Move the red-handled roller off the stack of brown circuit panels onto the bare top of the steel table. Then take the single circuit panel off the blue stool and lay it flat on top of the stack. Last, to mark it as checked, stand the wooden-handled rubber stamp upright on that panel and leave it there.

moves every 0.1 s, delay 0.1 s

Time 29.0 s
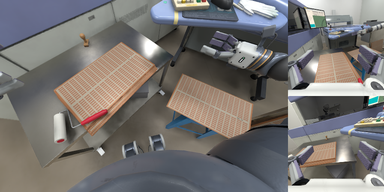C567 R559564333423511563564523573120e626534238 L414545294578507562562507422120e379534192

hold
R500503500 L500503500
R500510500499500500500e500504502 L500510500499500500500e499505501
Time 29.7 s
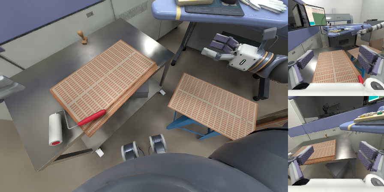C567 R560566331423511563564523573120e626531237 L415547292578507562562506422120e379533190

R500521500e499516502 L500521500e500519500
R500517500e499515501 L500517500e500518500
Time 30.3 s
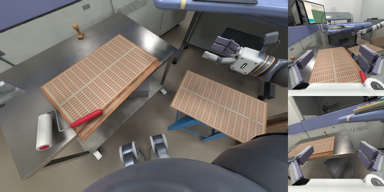C567 R561566328423511563564524573120e627527236 L416547289578508562562506422120e380530187

R500515500501500500500e499515500 L500515500501500500500e500518499
Le500511499
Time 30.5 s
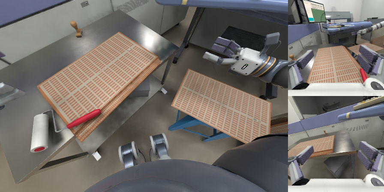C567 R561564327423511563564523573120e627526235 L416546288578507563562506422120e380530186

hold
hold
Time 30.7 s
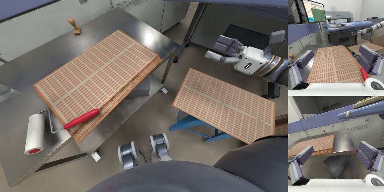C567 R561563327423511563564523573120e627526234 L416544288578507563562507422120e380530186

hold
hold
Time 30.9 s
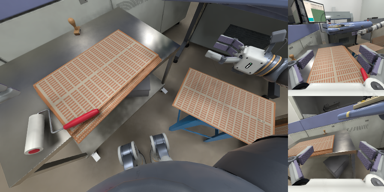C567 R561563327423511563564523573120e627526234 L416545288578507563562507422120e380530186

hold
L501503497499500502460
L502506493496501504460
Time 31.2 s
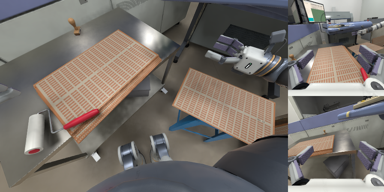C567 R561563327423511563564523573120e627526234 L416545288578507562562507422120e380530185

L504512487493502507460
L505517483490503510500
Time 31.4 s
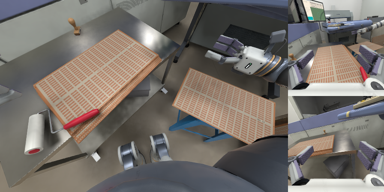C567 R561563327423511563564523573120e627526234 L416546286578512562562506421120e381530184

L506521479487503513500
L506522477486504514500
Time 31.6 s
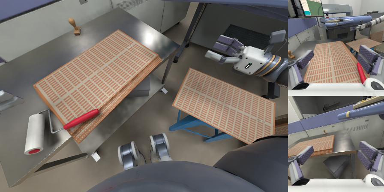C567 R561563327423511563564523573120e627526234 L418551281577525558559505419117e382529181

L506523476485504514460
L506523476485504514462
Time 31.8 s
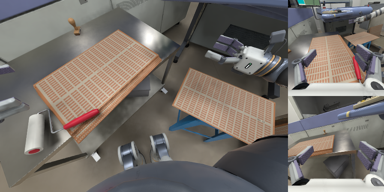C567 R561563327423511563564523573120e627526234 L419554278576534555557503418085e383529179

L506523475485504515500
L506523475486504515500
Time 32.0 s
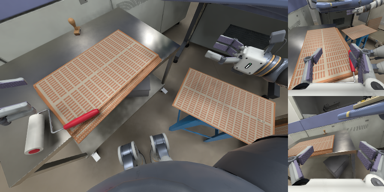C567 R561563327423511563564523573120e627526234 L420559273574547549555500417080e384528177

L506523475486504515500
L506522476486504514500
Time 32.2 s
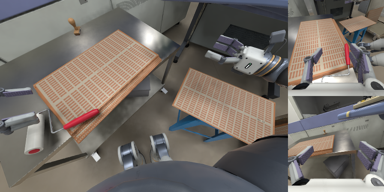C567 R561563327423511563564523573120e627526234 L421564267568561541553497415061e385526176

L506521477486504513500
L506519480487504512500
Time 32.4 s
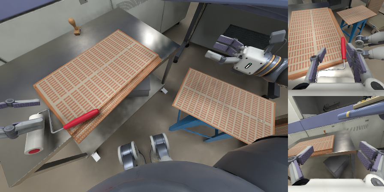C567 R561563327423511563564523573120e627526234 L422568263564569535552495415060e385525176

L504514484490503509500
L502510489494502506500
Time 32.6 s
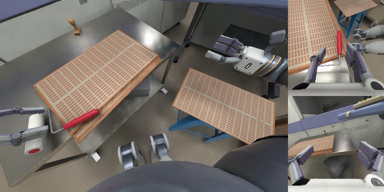C567 R561563327423511563564523573120e627526234 L423571260559576527550492414060e384525177

L501505495497501503500
hold
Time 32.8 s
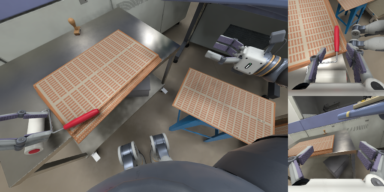C567 R561563327423511563564523573120e627526234 L424573258557579524550491414060e384524177

hold
hold
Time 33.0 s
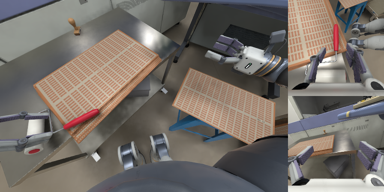C567 R561563327423511563564523573120e627526234 L424573258556579523550490414060e384524177

L503504501500500500485
L507509502
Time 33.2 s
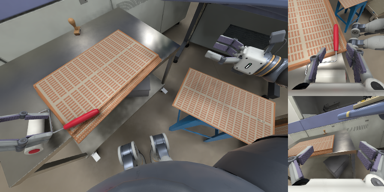C567 R561563327423511563564523573120e627526234 L424573258556579523550490414060e384524177

L513516504
L516520506
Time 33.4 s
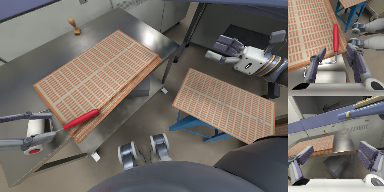C567 R561563327423511563564523573120e627526234 L427577259556579523549490414045e383524179

L515520507
L513517506
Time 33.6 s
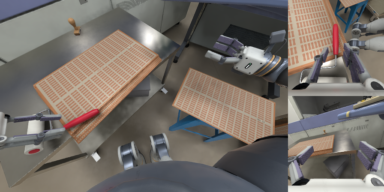C567 R561563327423511563564523573120e627526234 L429580260556579523549490414045e382524181

L510513504
L508510503
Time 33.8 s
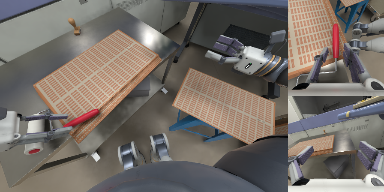C567 R561563327423511563564523573120e627526234 L432583261556579523549490414045e381525184

L504506502
hold
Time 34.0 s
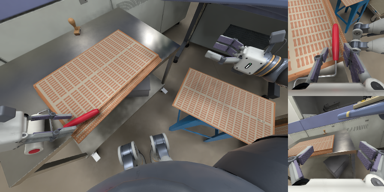C567 R561563327423511563564523573120e627526234 L433585261556579523549490414045e380525185

hold
hold
L500500500500500500460
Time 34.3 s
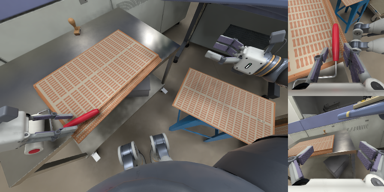C567 R561563327423511563564523573120e627526234 L433585261556579523550490414045e380525185

L500500500500500500460
L500500500500500500460
hold
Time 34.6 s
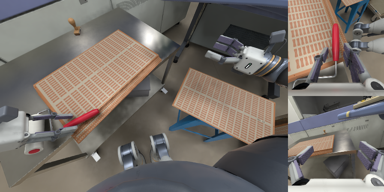C567 R561563327423511563564523573120e627526234 L433585261556579523550490414032e380525185

L500500500500500500460
hold
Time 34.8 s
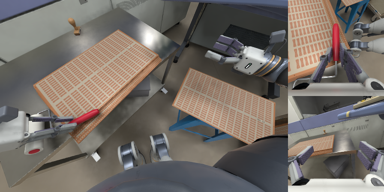C567 R561563327423511563564523573120e627526234 L433585261556579523550490414023e380525185

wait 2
L500497500
L500491500
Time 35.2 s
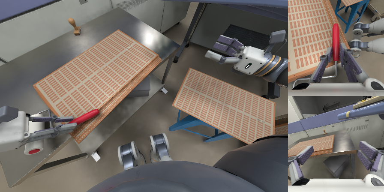C567 R561563327423511563564523573120e627526234 L433585261556579523550490414023e380525185

L500483500
L500474500
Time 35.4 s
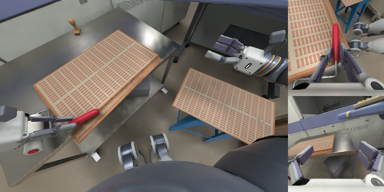C567 R561563327423511563564523573120e627526234 L433583261556579523550490414023e381525184

L500472500
L500476500
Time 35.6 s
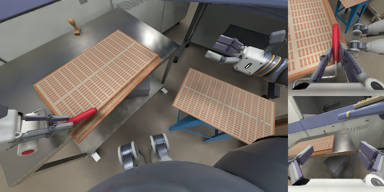C567 R561563327423511563564523573120e627526234 L433577261556580524550490414023e381525183

L500486500
L500493500
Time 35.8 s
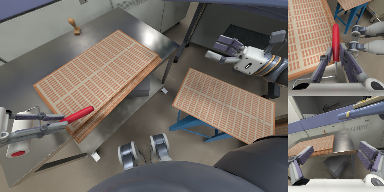C567 R561563327423511563564523573120e627526234 L433573261556580523550490414023e381525183

hold
hold
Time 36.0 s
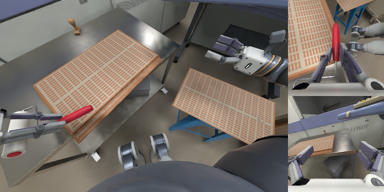C567 R561563327423511563564523573120e627526234 L433572261556579523550490414023e381525183

hold
R503503495499501502460 L495500506500498501500
R506506488498502505460 L489500513501496501500
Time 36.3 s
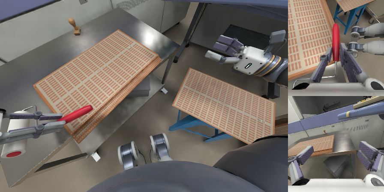C567 R561563327423511563564523573120e627526234 L433572261556579523550490414023e381525183

R511511478497504509460 L479500525501493501500
R516516469495505513500 L470501535502490502500
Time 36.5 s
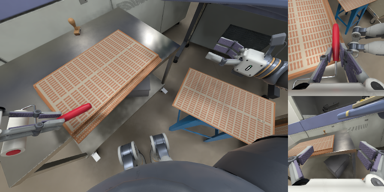C567 R563565324424509565564527572120e626527230 L430572264555579525552491415023e380525185

R520520463494506516500 L464501542502488503500
R522522459494507517460 L461501545503486504500
